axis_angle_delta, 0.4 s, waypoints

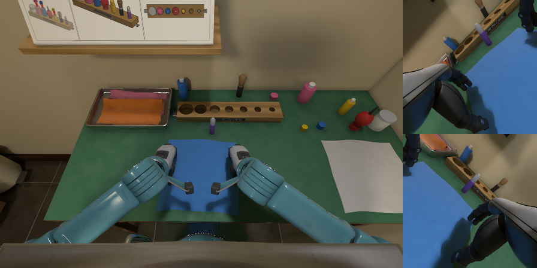R 362 -103 803, 1 1 -100, 100 -2 1, 74, tips 15 2 125, 21 91 125, 4 91 126. L 364 93 803, 0 0 -100, -100 1 0, 74, tips 15 -2 124, 21 -92 125, 4 -92 125. Base. Head 0 57. Camera 133 -3 1361, 54 0 -84, 0 -100 0

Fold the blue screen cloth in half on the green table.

right position: 0.0 0.1 0.0; rotation: -0.99 0.12 -0.05 0.2; thumb: 0.0 0.1 0.0; index: 0.0 0.0 0.0; middle: 0.0 -0.1 0.0
left position: 0.0 0.1 0.0; rotation: -0.99 0.14 -0.05 0.2; gripper: 7.5; thumb: 0.0 0.0 0.0; index: 0.0 0.0 0.0; middle: 0.0 0.0 0.0
base: 0.0 0.1 0.0
head: 0.1 0.0
